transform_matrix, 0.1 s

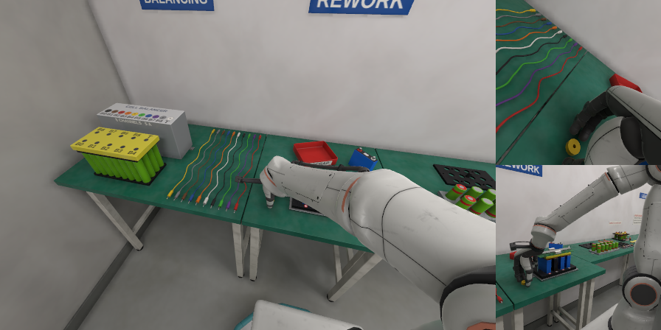R 506 192 23, 0 0 -100, 100 -1 0, 40, tips 21 36 177, 33 97 178, 9 96 178, -14 56 90, -31 57 81. Base. Camera 22 176 626, 72 16 -67, 22 -98 0
matrix: 0.007 1.000 0.000 0.506 1.000 -0.007 -0.001 0.192 -0.001 0.000 -1.000 0.023; gripper: 0.040; thumb: 0.021 0.036 0.177; index: 0.033 0.097 0.178; middle: 0.009 0.096 0.178; ring: -0.014 0.056 0.090; little: -0.031 0.057 0.081
base: 0.000 0.000 0.000

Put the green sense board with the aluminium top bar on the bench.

gripper: 0.039; middle: 0.009 0.097 0.178; ring: -0.014 0.056 0.093; little: -0.031 0.056 0.083
